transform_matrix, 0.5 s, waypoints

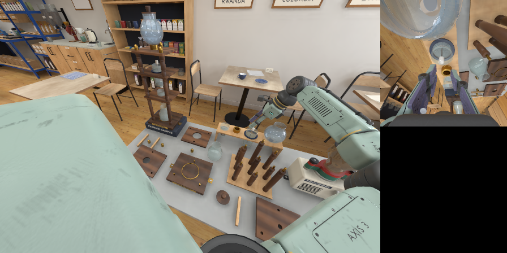R 804 213 182, -9 39 -92, -97 -24 -1, 32. Base. Head 48 42. Camera 212 61 614, 50 55 -67, 74 -67 0
matrix: 0.220 -0.971 -0.091 0.804 -0.889 -0.238 0.392 0.213 -0.402 -0.005 -0.915 0.182; gripper: 0.032
base: 0.000 0.000 0.000
head: 0.833 0.730

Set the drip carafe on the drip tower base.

matrix: 0.735 -0.661 -0.151 0.727 -0.645 -0.751 0.142 0.299 -0.207 -0.006 -0.978 0.161; gripper: 0.073
head: 0.830 0.730
